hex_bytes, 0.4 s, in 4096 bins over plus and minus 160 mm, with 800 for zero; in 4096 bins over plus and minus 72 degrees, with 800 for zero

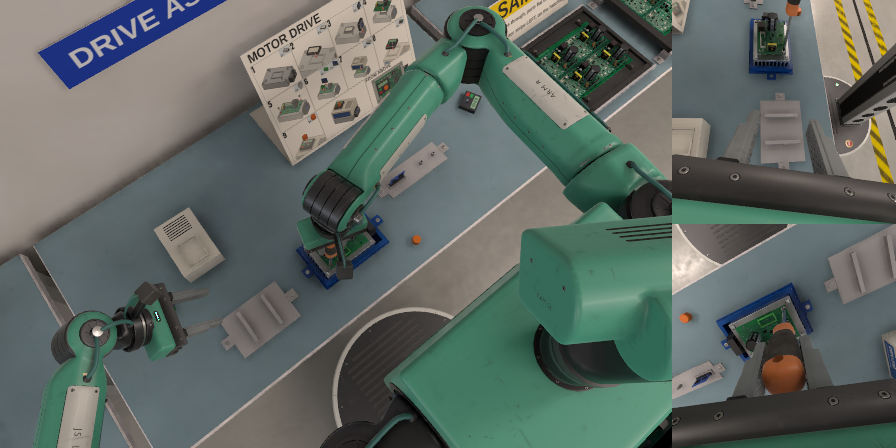R -3 852 269, -2 100 -1, -92 -2 -38, 32. L -222 841 147, 65 68 34, 46 1 -89, 48. Base. Camera 1064, 1 94 34, 100 -1 0

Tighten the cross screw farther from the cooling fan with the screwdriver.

8037EF80080A8072ADE2F8008008008008008008FB800800800
